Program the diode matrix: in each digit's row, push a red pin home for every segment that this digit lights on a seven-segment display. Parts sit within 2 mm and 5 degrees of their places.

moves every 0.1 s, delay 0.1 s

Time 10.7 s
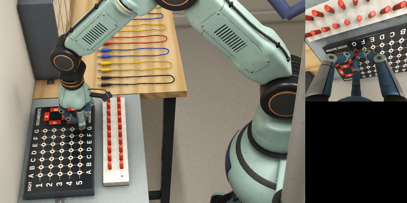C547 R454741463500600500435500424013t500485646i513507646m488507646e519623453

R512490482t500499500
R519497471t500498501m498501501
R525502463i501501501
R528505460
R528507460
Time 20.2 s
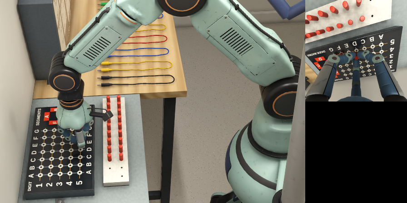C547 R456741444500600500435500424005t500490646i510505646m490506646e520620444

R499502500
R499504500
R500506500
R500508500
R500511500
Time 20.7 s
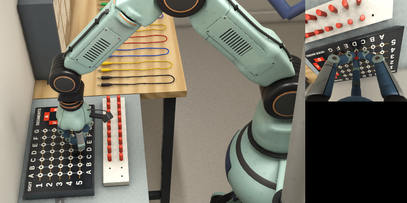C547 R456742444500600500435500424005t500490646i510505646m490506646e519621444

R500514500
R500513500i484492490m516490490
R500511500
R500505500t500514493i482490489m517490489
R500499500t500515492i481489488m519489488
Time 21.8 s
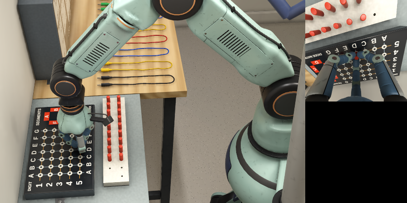C547 R456745444500600500435500424005t500490646i510505646m490506646e518622444

Rt500499500i501500500m499501500
R500499500t500497500i503502500m497502500
R500496500t500496500i503502500m496502500
R502488499
R506482498t500497500m499501500
R517486495t500497500i501501500m499501500
R528495491
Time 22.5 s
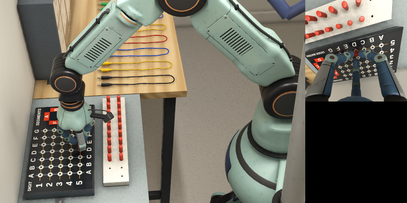C547 R457740443500600500435500424014t500486646i514507646m487508646e521619444

R536502487m499501501
R539507486i501501501m499500501
R531508489m499500501
R520507493
R509505497
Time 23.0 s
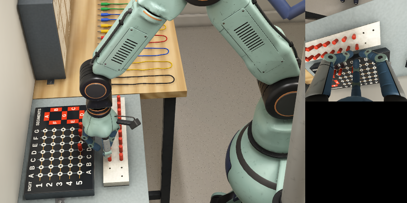C547 R474741437500600500435500424018t500483646i515508647m485509647e530612442

hold
R500500500
hold
R500501500t500504501i495497500m505497500
R500508500
R500515500t500504501i495497500m505497500
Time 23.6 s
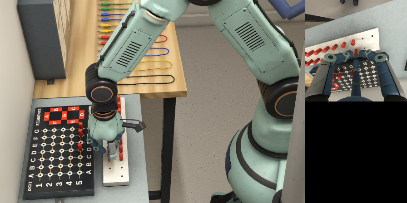C547 R477743436500600500435500424017t500484646i515508647m486508647e530612442

R500512501t500502499i497499499m502499499
R500505501t500506497i492496496m508496496
R500502500t500511494i487493492m513493492
R500499499t500514493i483490489m517490489
R500487500t500515492i483489488m517489488
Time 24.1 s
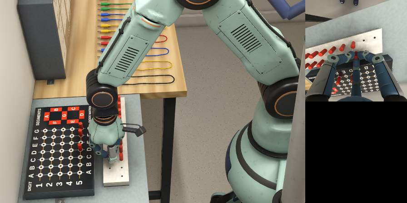C547 R477747437500600500435500424006t500488646i509506646m491506646e527614441

R499475500t500515492i482489488m518489488
R491477500
R481487501m517489488
R466497501
R456503501
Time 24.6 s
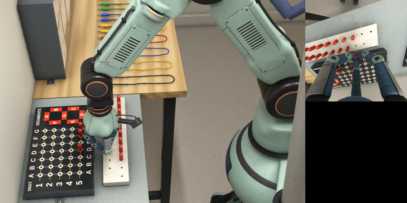C547 R473739437500600500435500424005t500489646i509505646m492506646e530612442

R463506501
R475506501
R488503501
R497501500
hold
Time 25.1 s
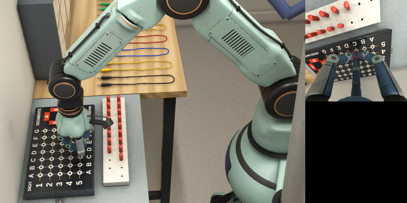C547 R456741437501600500435501424005t500489646i509505646m491505646e520620442

hold
R499502500i483489488
R499504500
R499506500
R500508500
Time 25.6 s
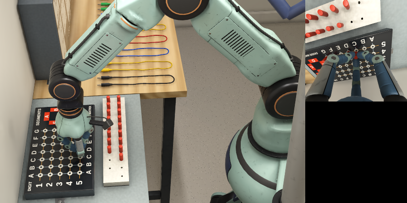C547 R456742437500600500435500424005t500489646i509505646m492505646e520620441

R500511500
R500514500i483488488m516488488
R499514500
R500512500m517488488
R500506500t500516491i480489486m519489487
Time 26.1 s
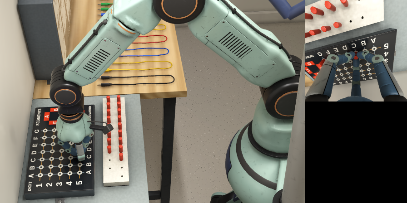C547 R456745437500600500435500424004t500489646i509505645m492505645e518622441

R500500500t500517491i479489486
R500499500t500517490i479488485m520488486
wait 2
Rt500509496i489494494m511493494
R500501500t500500501i499500500m501500500
R500499501t500498500i502501500m498501500
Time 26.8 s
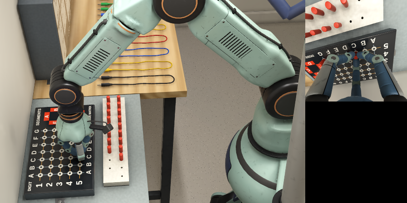C547 R456745437500600500435500424005t500489646i509505646m492505645e518622441

R500497501t500496500i503502500m497502500
R500491500m497501499
R501485500i502501499
R510487500i502501500m498501500
R521494500t500499500m498501501
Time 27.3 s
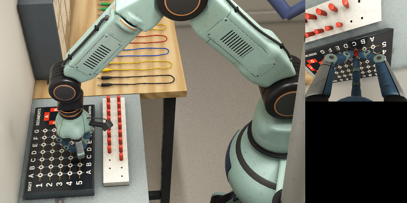C547 R456741437500600500435500424013t500484646i512507646m488507645e520620441

R533499500i502501501m498501501
R542503500t500499500m498501501
R545505500t500499500
R542506500
R532505500
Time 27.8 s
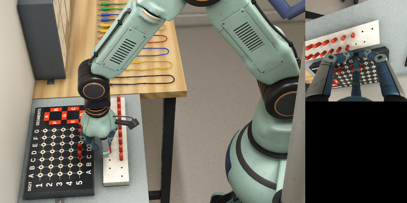C547 R475741437500600500435500424017t500483646i514508646m486508646e530612442

R520504500m499500500
R509502501
hold
R501500500
hold
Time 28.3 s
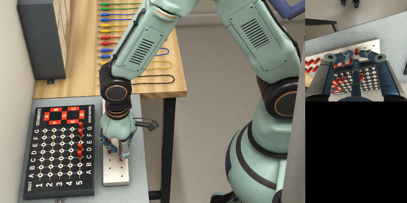C547 R485743437500600500435500424018t500483646i514508646m485509646e534609442

R500502500t500505500i496498500m504498500
R500509500
R500515499t500505500m504498500
R500512499t500504500i496498500m504498500
R500505500t500503499i496498498m504498498
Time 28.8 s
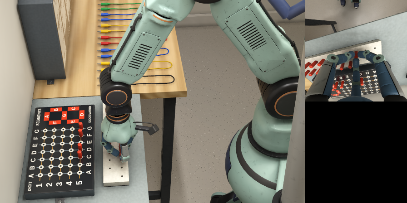C547 R485747437500600500435500424009t500488647i511507647m488507647e531611442

R500502500t500509495i487492492m512493492
R500499500t500516490i480488485m520488485
R500487500m519489486
R499475499i480489486m519489487
R494477497t500516490i479488485m521488485
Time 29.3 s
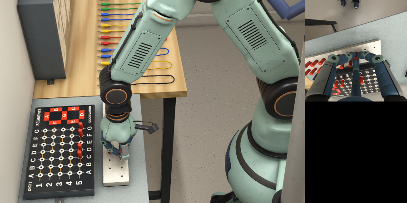C547 R485744437500600500435500424005t500490645i509505645m490506645e532610442

R485484493t500517490i478487484m522487484
R469493486
R457499480
R454505478
R457507479
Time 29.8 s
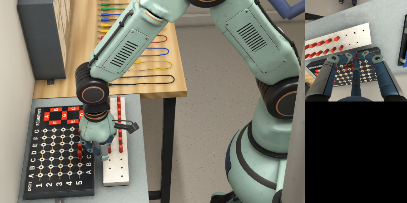C547 R470738430501600500435501424004t500490645i509505645m490506645e530611439

R469507485
R481505491
R491503496
hold
hold
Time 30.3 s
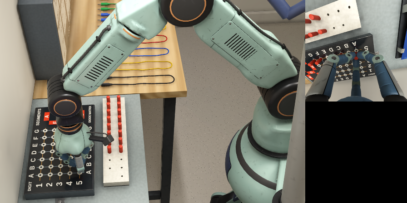C547 R458741424501600500435501424004t500490645i509505645m490506645e520620436

hold
R500501500
R500503500
R500506500
R500508500
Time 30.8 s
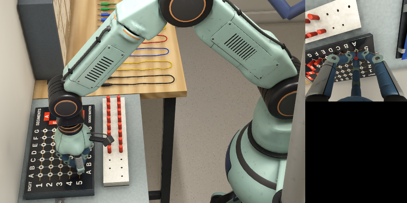C547 R458742424500600500435500424004t500490645i509505645m490506645e520620436

R500511500
R500514500
R500514500
R500511500
R500505500t500518489i477487483m523487483
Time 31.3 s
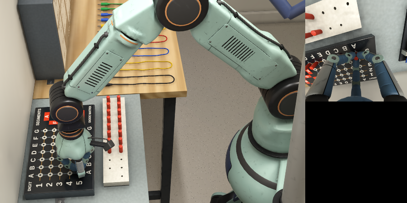C547 R457746424500600500435500424004t500490645i509505645m491505645e518622435

R500499500i476487482m524486483
R500499500
R500499501
hold
hold
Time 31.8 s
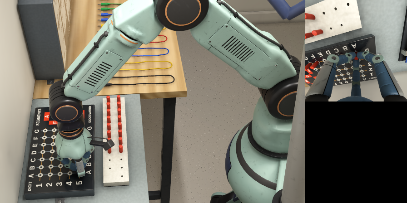C547 R458745424500600500435500424004t500490645i509505645m490506645e518622435

R500500500t500514492i482489487m519489487
Rt500505498i493496497m507496497
R500498500t500499500i501501500m499501500
R500496500t500497500i502502500m497502500
R500491500t500497499i502502499
R501487501
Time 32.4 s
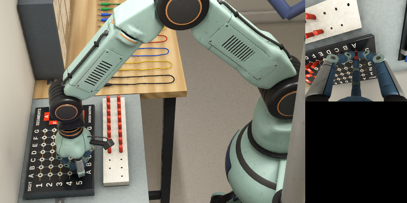C547 R457744424500600500435500424010t500488646i511507646m488507646e519622435

R506489507t500498500i502501500
R513493514t500498501i503501501m498501501
R521497522t500497501
R527502528i502501501m498501501
R529504530t500498501i502501501
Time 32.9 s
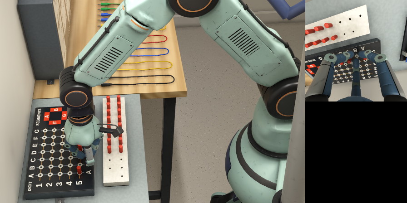C547 R464740432500600500435500424015t500484646i513508646m486508646e524616439

R528505529
R521505521
R513504513
R507502506
R502501502
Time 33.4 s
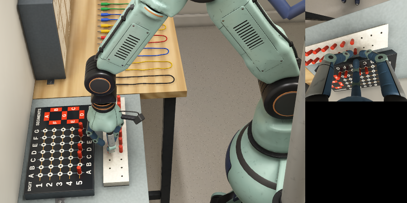C547 R476743443500600500435500424018t500483647i515509646m486509646e530612444

hold
hold
R500508500t500505500i496497500m504498500
R500516500
R499513500t500505500m504497500
R499505500t500504500i496498500m504497500
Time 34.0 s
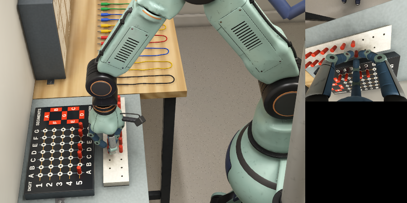C547 R476746443500600500435500424012t500486647i513507647m488507647e527614445

R501501500t500506497i492496496m507495496
R501499500t500513492i483491489m516491489
R500488500t500516490i479488485m521488485
R498476501t500514492i482490488m518490488
R492472505t500514492i481489487m519490487
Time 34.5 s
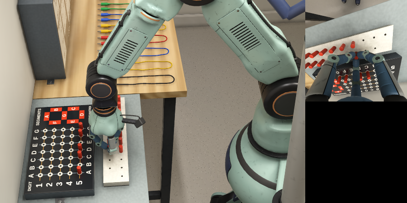C547 R476745444500600500435500424005t500490646i509505646m491505646e528613445

R484475511t500515491i481489486m520489486
R473481518
R465487523i480489486
R462494525t500516491
R462501525t500511494i486492491m515492490
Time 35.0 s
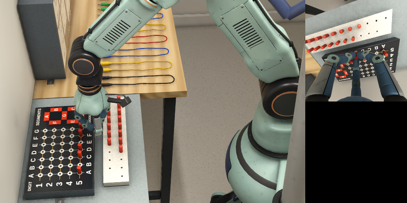C547 R465733451500600500435500424005t500490645i509505645m491505646e529612447

R467510522i485491490m516491490
R473516518500500501500i486492491m515492490
R482516512t500513493i484491489m517491489
R490514507t500511494i485492491m515492490
R495508503t500512494i484491490m516491490
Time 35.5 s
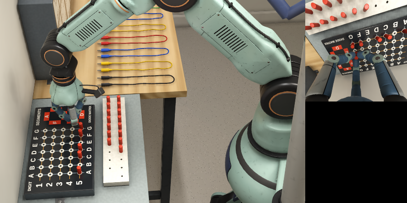C547 R449738462501600500435500424005t500490645i510505645m491505646e518624452

hold
R500500500
Ri485491490
hold
R500502500
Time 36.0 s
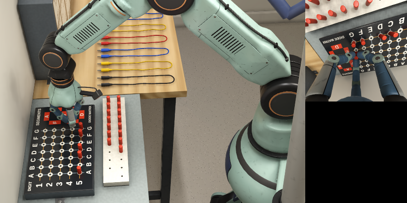C547 R448740463500600500435500424005t500490646i510505645m491505646e516625453

R500505501t500511494i485492491m515492490
R500507501
R500508500
R500511500
R500515500t500512494i484491490m516491490
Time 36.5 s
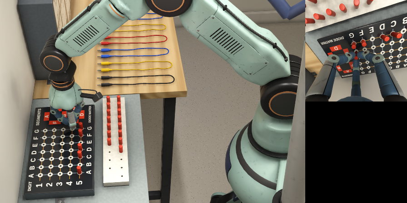C547 R448743463500600500435500424005t500490646i510505646m491505645e515626453

R500515500t500514492i482490488m518490488
R500512500t500516491i479488486m521488486
R500505500t500517490i479488485m521488485
R500499500t500517490i478488484m522487484
R500499500
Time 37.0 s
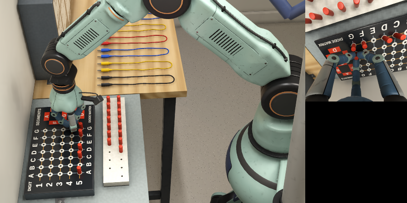C547 R448745463500600500435500424004t500490645i509505645m491505645e514628453

R500499500
Rt500516491i480489486m520489486
Rt500512493i484491490m516491490
Rt500510495i487493492m513493492
R500500500t500503499i495497498m505497498
Rt500499500i501500500m499500500
R500499500t500497500i502501500m497501500
R500496500t500497499i503502499m497502499
R501490500i502501499
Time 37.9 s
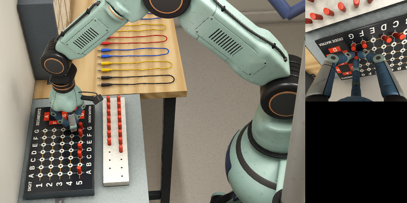C547 R448745463500600500435500424010t500487646i512506646m488506646e514627453

R504486498m499501500
R511487494t500498501i501501501m499501501
R519490490t500497501i501501501m498501501
R529495485i502501501
R538500481i501501501
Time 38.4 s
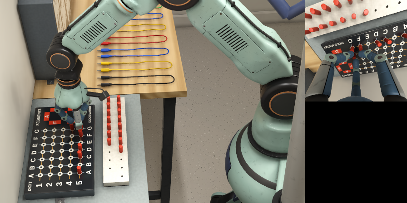C547 R454739459500600500435500424015t500484646i514507646m486508646e519622452

R542503479
R542506479
R542507479
R540507480
R531505485
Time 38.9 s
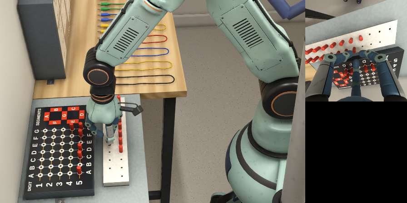C547 R477742448499600500435500424017t500483646i515508647m485508646e530612447

R519503490
R509502495
hold
hold
hold
R500508500t500504501i495497500m503498501
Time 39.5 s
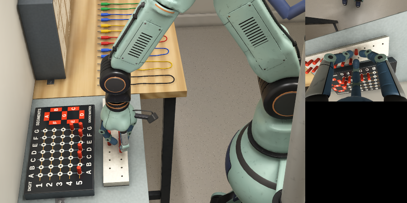C547 R484743444500600500435500424017t500483646i515508647m485508646e534609445

R500515500
R500512500t500505500m504498500
R500506500t500505500i496498500m505497500
Rt500506497i493496496m507496496
R500499500t500510495i486492492m513492492
